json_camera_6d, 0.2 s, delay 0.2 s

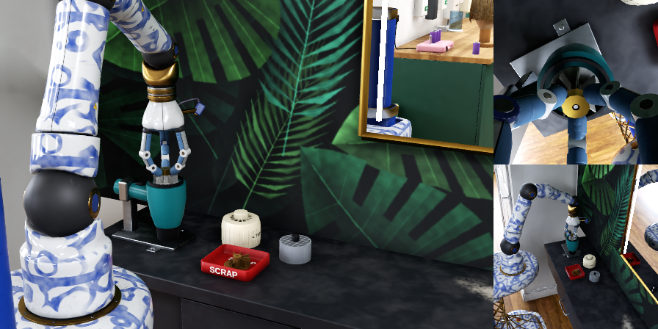R -173 7 1537, 1 95 30, 10 30 -95, 19, tips 0 -18 147, 16 7 146, -14 10 146. Base. Camera 1481, 0 -95 -30
{"arm": {"position": [-0.173, 0.007, 1.537], "rotation": [0.994, -0.043, 0.096, 0.104, 0.302, -0.948], "gripper": 0.019, "thumb": [0.000, -0.018, 0.147], "index": [0.016, 0.007, 0.146], "middle": [-0.014, 0.010, 0.146]}, "base": [0.000, 0.000, 0.000]}

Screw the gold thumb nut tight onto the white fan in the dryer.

{"arm": {"position": [-0.172, 0.007, 1.536], "rotation": [0.995, -0.043, 0.092, 0.101, 0.302, -0.948], "gripper": 0.026, "thumb": [0.000, -0.022, 0.146], "index": [0.020, 0.008, 0.145], "middle": [-0.017, 0.012, 0.146]}, "base": [0.000, 0.000, 0.000]}
